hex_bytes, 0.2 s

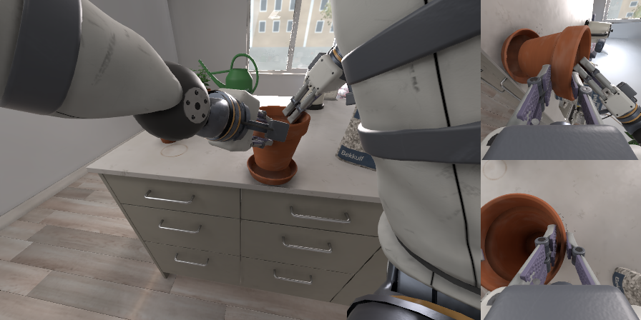R 147 137 434, -36 82 45, 81 3 59, 15. L 50 142 328, 49 44 75, 22 -90 38, 31. Camera 1215, 0 56 83, 100 0 0

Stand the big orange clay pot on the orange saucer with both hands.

79B80988D800800800FFF800766848800800800FFF
